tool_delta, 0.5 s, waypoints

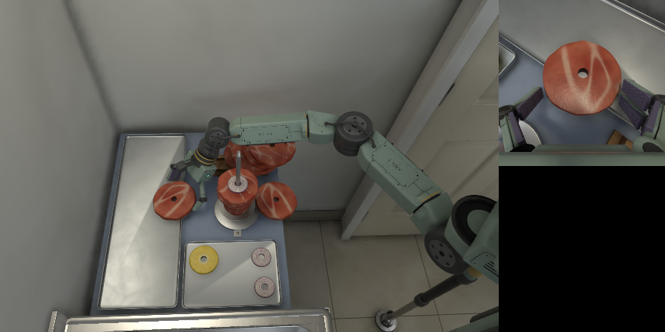R -158 1061 579, -44 83 -34, -60 1 80, 120. Base. Camera 1089, 4 84 54, 100 -4 0

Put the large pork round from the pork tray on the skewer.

R507508459500501506500 B500500500
